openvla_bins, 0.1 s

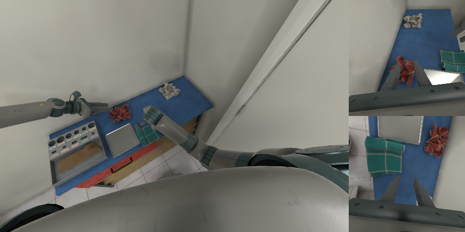R -157 22 805, -24 8 97, -41 -91 -3, 46. L -428 -57 798, 47 -7 88, 75 55 -35, 40. Base. Head -12 58. Camera 1608, 0 -53 -85

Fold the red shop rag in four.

130 127 128 131 123 126 91 128 129 129 127 128 129 80 128 128 128 128 128
